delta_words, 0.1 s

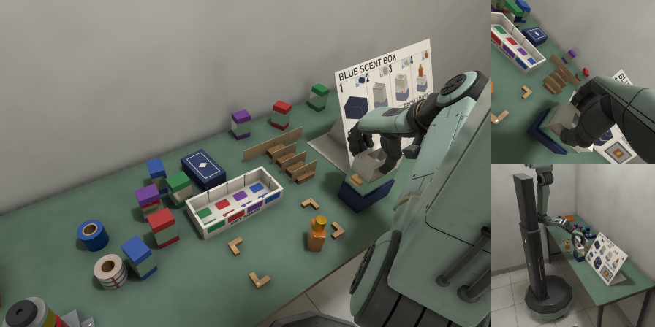R 303 479 517, 16 98 10, -57 1 82, 53, tips 19 18 149, 28 91 150, 5 90 150, -16 88 146. Base. Camera 631, 1 70 72, 100 -2 0

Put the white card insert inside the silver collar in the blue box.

R down 7 near 2 tipaway 1 close 15t501511499i500493499m500497500r500499500 B500500500
